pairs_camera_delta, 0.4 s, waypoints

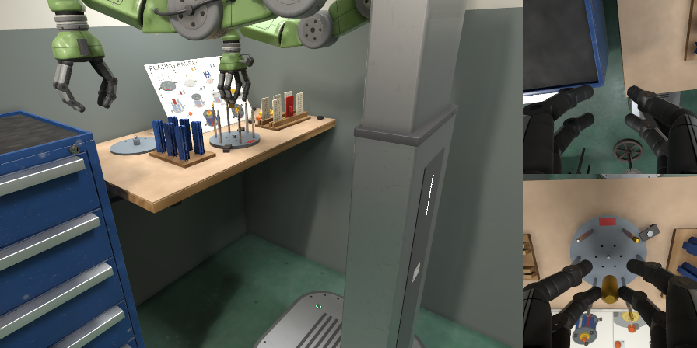R -91 -258 1164, 3 92 39, -63 32 -70, 38, tips 18 -27 147, 18 27 146, -18 17 148, -18 -18 148. L -381 -159 762, 4 92 40, 75 -29 60, 37, tips 18 27 147, 18 -26 146, -18 -26 146, -18 26 146. Base. Camera 1179, -4 -92 -40

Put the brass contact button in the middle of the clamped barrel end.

R: position x=+4 y=+46 z=+20 rotation rx=+0.0 ry=+0.3 rz=-0.1 grip=+1 index index_x=+0 index_y=+0 index_z=+0 middle middle_x=+0 middle_y=-4 middle_z=-1 ring ring_x=+0 ring_y=+4 ring_z=-1 | L: position x=+0 y=+0 z=+0 grip=-1 index index_x=+0 index_y=+0 index_z=+0 middle middle_x=+0 middle_y=+0 middle_z=+0 ring ring_x=+0 ring_y=+0 ring_z=+0 | base forward=+0 left=+0 turn_left=+0.0
